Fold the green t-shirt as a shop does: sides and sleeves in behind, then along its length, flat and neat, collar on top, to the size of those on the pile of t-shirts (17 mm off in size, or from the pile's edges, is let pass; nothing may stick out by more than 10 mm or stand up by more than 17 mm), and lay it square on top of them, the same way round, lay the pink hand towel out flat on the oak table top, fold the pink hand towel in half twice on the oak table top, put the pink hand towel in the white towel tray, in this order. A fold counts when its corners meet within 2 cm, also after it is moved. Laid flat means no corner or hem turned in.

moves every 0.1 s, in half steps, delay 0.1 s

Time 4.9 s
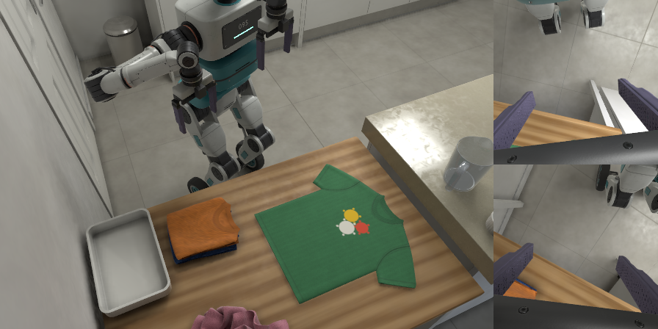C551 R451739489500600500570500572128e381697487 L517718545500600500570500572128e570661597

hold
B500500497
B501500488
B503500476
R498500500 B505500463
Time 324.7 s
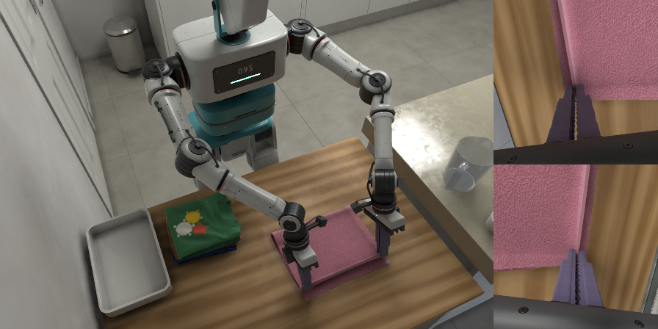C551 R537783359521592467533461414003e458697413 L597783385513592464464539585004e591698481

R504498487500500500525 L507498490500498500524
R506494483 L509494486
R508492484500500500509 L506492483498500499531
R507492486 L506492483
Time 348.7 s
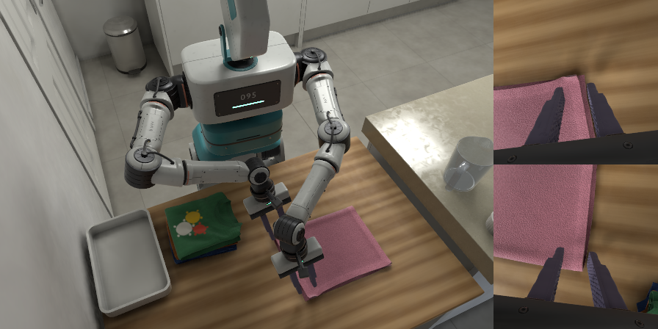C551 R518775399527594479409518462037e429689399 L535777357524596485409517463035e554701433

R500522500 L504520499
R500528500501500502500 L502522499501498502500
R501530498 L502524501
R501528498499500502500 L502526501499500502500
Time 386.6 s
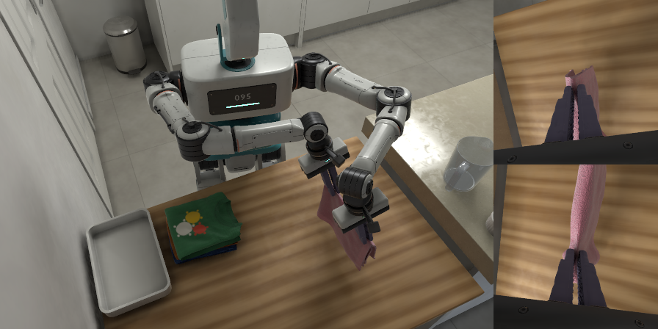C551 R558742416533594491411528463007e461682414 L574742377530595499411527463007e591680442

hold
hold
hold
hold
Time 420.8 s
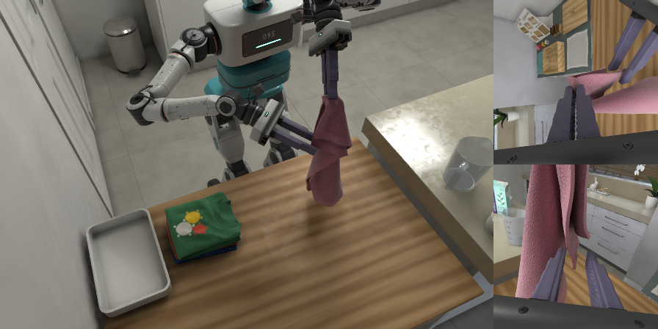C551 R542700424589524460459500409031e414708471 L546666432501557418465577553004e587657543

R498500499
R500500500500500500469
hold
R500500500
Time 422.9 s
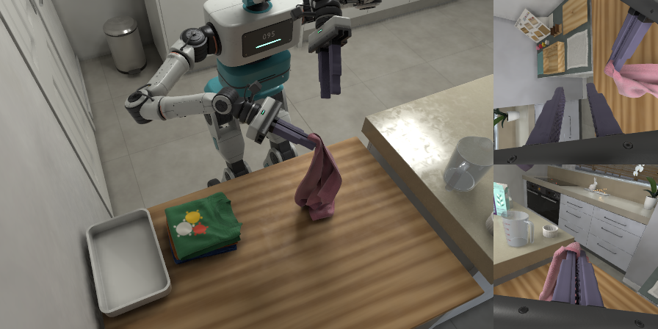C551 R539696422589524460459500409003e412706472 L546664435501557418465577553034e588656544

R487480495489500508500 L515502522498496508500
R489480496484500512500 L524512522498494512500
R483476498480498516500 L529518530498492517500
R480470498476498519500 L534522537497490519500
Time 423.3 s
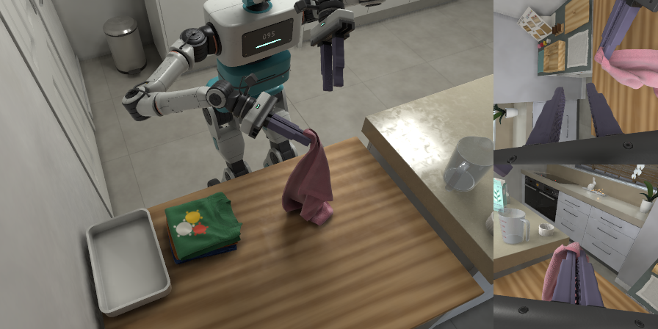C551 R535690421587526459459492409003e411703472 L549664440500556417459576551034e594656548

R480466498473500520500 L538526539496488520500
R483466498474500522500 L534530537494488524500
R483468498473498524500 L529536534494490527500
R485468499475498525500 L526542532496492528500
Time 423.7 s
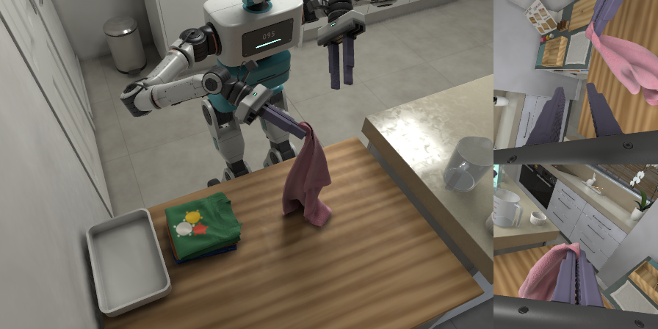C551 R531683420583531454463469412003e412698472 L556669449498552415444570544034e606662556

R486466501476498523500 L522546530495492529500
R487466502476498523500e511468497 L522548530494490531500
R488466500475498525500e511468497 L520550529494490531500
R488466500475498525500e513466498 L519550528494492528500
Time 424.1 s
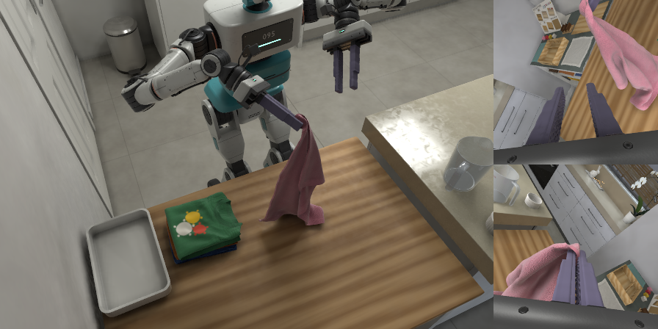C551 R528676420578536449472447420003e414692471 L562679455493548412426557537034e617671564

R488468500476498523500e515472497 L519552528494492528500
R490468501476498523500e518476496 L514550524495492529500
R495468502478498524500e520470497 L511548517497492530500
R496468500478496527500 L504550514497494530500
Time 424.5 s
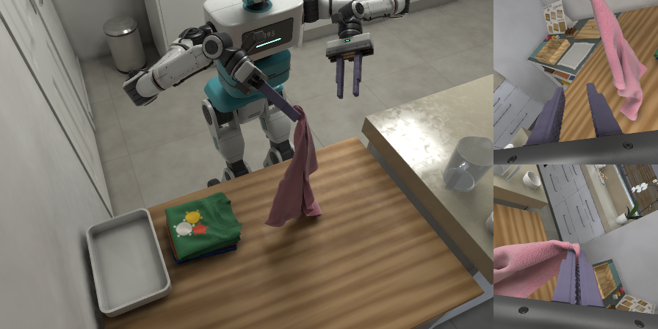C551 R525669421572540443485429431003e417686471 L566690461489541410413541529034e624682573

R498468499478494527500 L501550510497496530500
R500470500479494525500 L501550507498496529500
R500470500479494525500 L499548506498496529500e507538520
R500470500479494525500 L497546505499496527500
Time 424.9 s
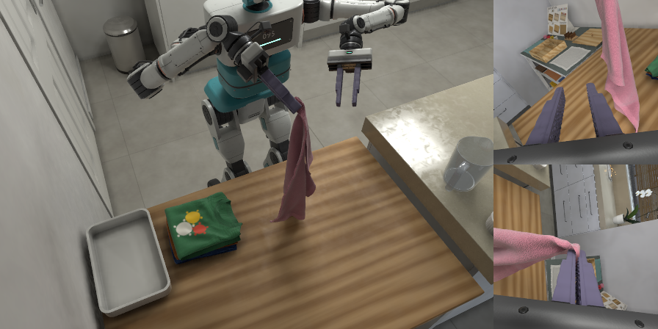C551 R525662421566545439502418443003e422679470 L566700464484536408405521525034e628693579

R500472500481494522500 L497542505498496524500
R500480500486496517500 L498532504498496520500
R500488500491496513500 L498522504499498513500
R500492500494498506500 L499512502
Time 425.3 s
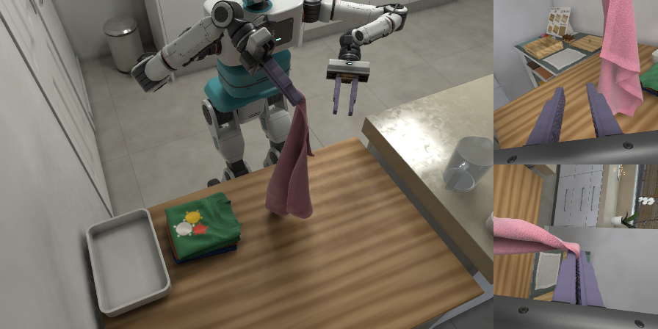C551 R525657421561547436519413454003e426673471 L566709465481532407402503521034e629701582

L500504500499500502500
hold
hold
hold
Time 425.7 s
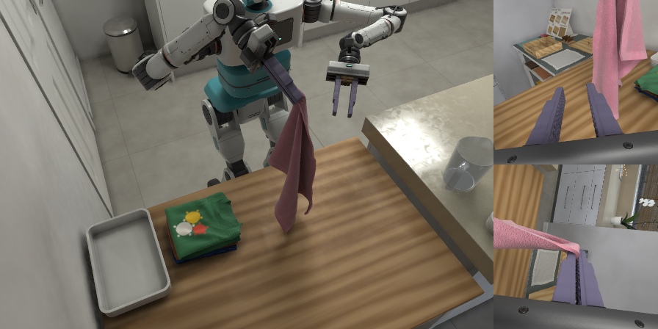C551 R525656421560547435522413456003e427672471 L566711465480531407402500521034e629703583

hold
hold
hold
hold
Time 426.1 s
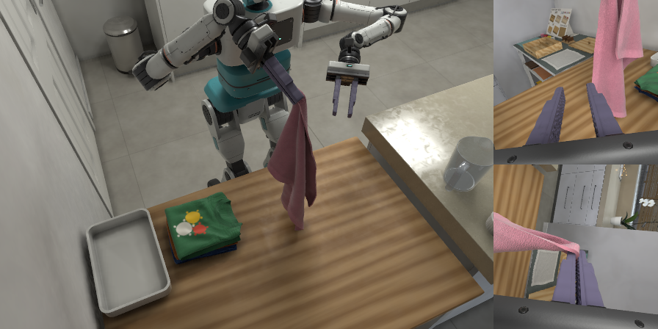C551 R525656421560547435521413456003e427673471 L566711465480531407402500521034e629703583

hold
hold
hold
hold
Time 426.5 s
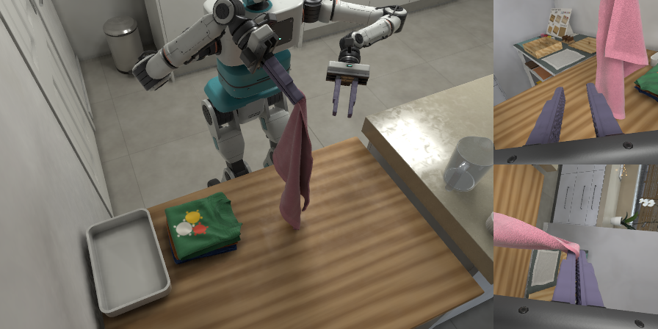C551 R525656421560547435521413456003e427673471 L566711465480531407402500521034e629703583

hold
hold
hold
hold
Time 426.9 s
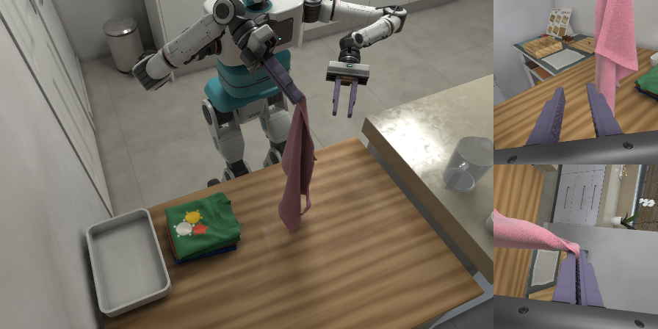C551 R525656421560547435521413456003e427673471 L566711465480531407402500521034e629703583

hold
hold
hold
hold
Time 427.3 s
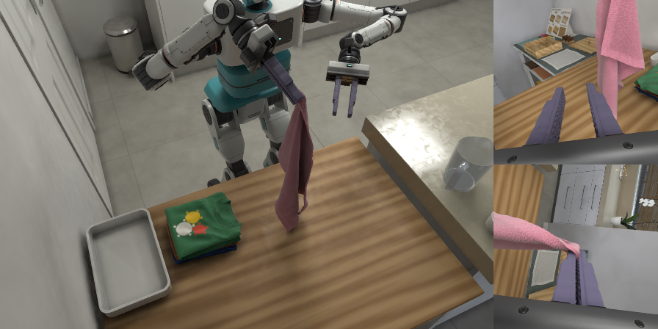C551 R525656421560547435521413456003e427673471 L566711465480531407402500521034e629703583

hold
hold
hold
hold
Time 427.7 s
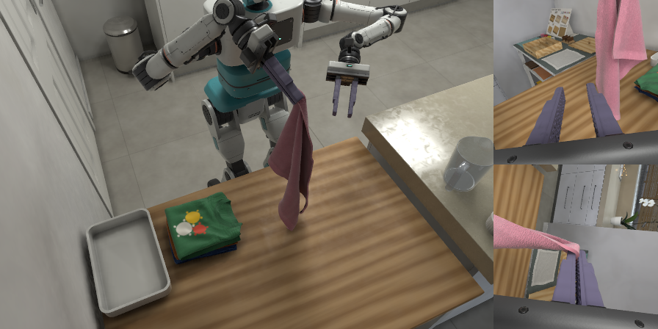C551 R525656421560547435521413456003e427673471 L566711465480531407402500521034e629703583

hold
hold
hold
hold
